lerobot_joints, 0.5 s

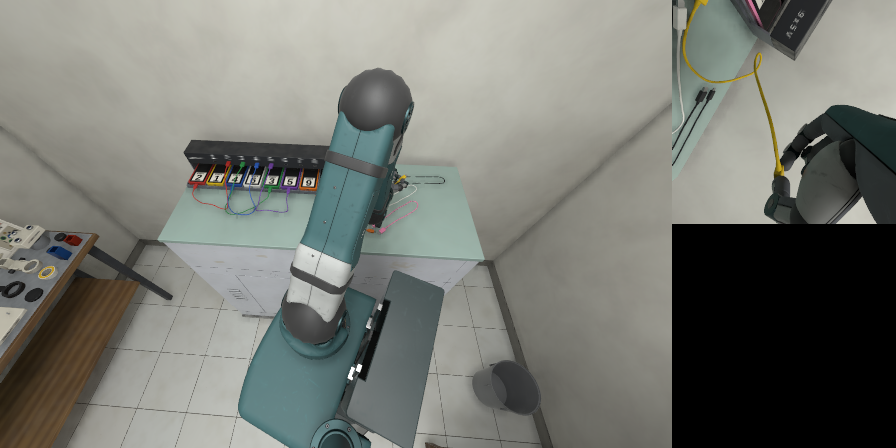R joints 92 32 137 -69 -82, 12 -540 188, -62 -75 -23, 77 -64 1, 2, tips 16 34 106, 20 57 108, 6 46 63. Torso joints 863. Base. Head -66 55. Camera -31 107 784, 23 -52 -82, -91 -41 0
{"j1.pos": 91.7, "j2.pos": 32.5, "j3.pos": 137.0, "j4.pos": -69.2, "j5.pos": -81.6, "grip.pos": 2, "thumb_x.pos": 16.0, "thumb_y.pos": 34.0, "thumb_z.pos": 106.3, "index_x.pos": 19.5, "index_y.pos": 56.5, "index_z.pos": 108.4, "middle_x.pos": 6.3, "middle_y.pos": 45.6, "middle_z.pos": 62.6, "t1.pos": 863.1, "forward.pos": 0.0, "left.pos": 0.0, "turn_left.pos": 0.0, "pan.pos": -65.9, "tilt.pos": 55.0}

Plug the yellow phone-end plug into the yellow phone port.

{"j1.pos": 95.7, "j2.pos": 26.6, "j3.pos": 134.2, "j4.pos": -76.4, "j5.pos": -94.7, "grip.pos": 0, "thumb_x.pos": 18.6, "thumb_y.pos": 46.5, "thumb_z.pos": 97.4, "index_x.pos": 22.3, "index_y.pos": 40.1, "index_z.pos": 96.5, "middle_x.pos": 6.3, "middle_y.pos": 45.6, "middle_z.pos": 62.8, "t1.pos": 863.1, "forward.pos": 0.0, "left.pos": 0.0, "turn_left.pos": 0.0, "pan.pos": -65.9, "tilt.pos": 55.0}
